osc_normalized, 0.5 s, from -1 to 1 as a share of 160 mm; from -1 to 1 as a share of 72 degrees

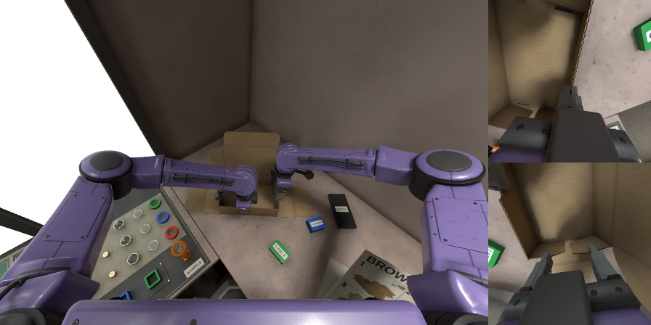R 497 -140 85, 2 0 -100, 100 -2 2, 72. L 421 0 62, 0 0 -100, -100 4 0, 3. Base. Head 0 52. Camera 121 1 738, 62 0 -79, 0 -100 0

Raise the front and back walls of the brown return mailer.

[-0.005, -0.002, -0.017, 0.000, 0.000, 0.000, -0.53, 0.000, 0.000, 0.000, 0.000, 0.000, 0.000, 1.00, 0.000, 0.000, 0.000, 0.000, 0.000]
